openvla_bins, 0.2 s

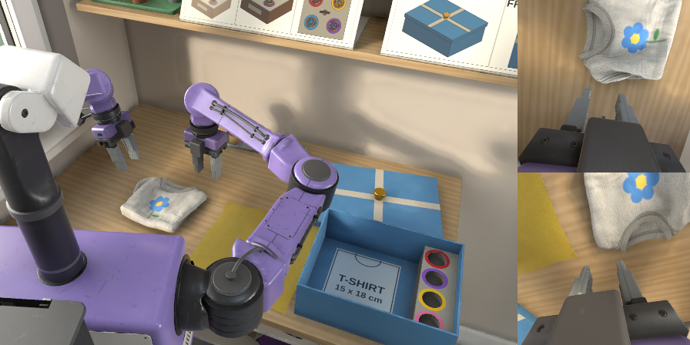R -132 -6 1195, -2 77 64, -88 -31 35, 42. L -341 -32 1209, 22 81 54, -42 58 -70, 42. Base. Camera 841, 1 -77 -64

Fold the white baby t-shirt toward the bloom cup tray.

127 129 128 126 142 141 114 130 129 130 128 126 127 114 128 128 128
